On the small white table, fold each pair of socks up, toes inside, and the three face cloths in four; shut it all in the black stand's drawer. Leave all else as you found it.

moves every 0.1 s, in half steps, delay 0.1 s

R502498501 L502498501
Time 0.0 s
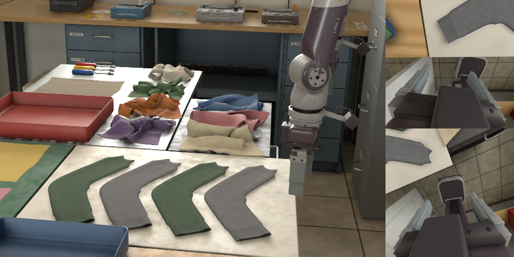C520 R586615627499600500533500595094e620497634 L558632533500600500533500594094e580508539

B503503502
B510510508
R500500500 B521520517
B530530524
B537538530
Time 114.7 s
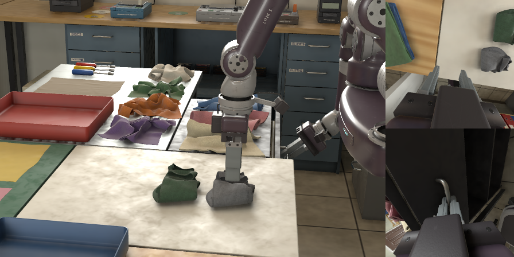C520 R578687704424564509563577492009e620583687 L523625530500600500512500599050e559508526

R547498495
R549498496
R549498496
R551498496
R551498496
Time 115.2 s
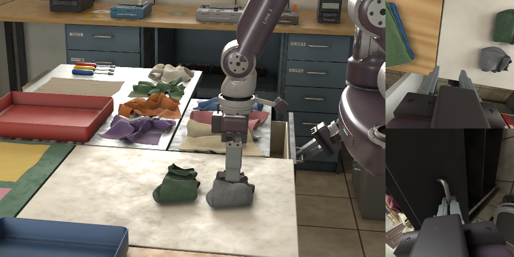C520 R589687702423564508563577492009e630583686 L523625530500600500512500599050e559508526

R551498498
R549498498e539498495
R546498499e537498494
R544498498e535500494 Le501502498
R540498499
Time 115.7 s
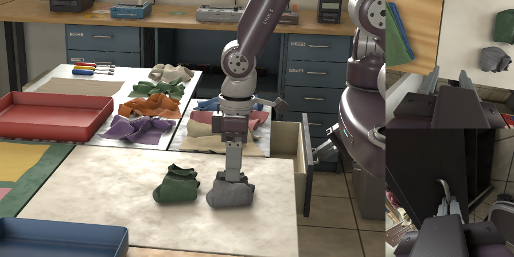C520 R601687700423564508563577492009e640583684 L523625530500600500512500599050e559508526

R535498500
R531498501
R527498502
R522498502
R520498504
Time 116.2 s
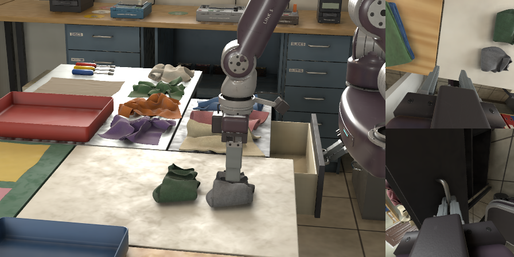C520 R608687699423564508563577492009e646583682 L523625530500600500512500599050e559508526

R517498505
hold
hold
R507498506
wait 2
R513498504
R520498502
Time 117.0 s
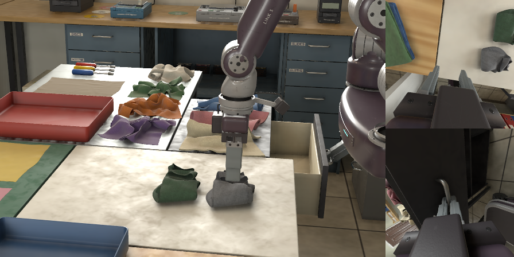C520 R610687699424564508564577492009e648583682 L523625529500600500512500599050e559508526

R525498501
R525498499
R525498499
R523498499
R521498498
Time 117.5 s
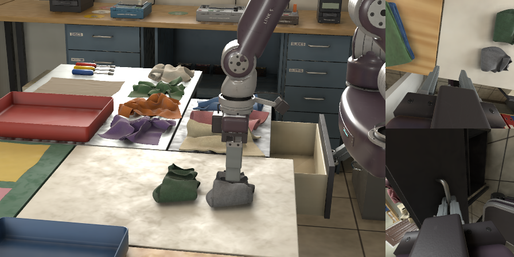C520 R615687698424564508563577492009e652584680 L523625530500600500512500599050e559508526

R524498497
R524498497502502501500
R520498495
R514498496
hold
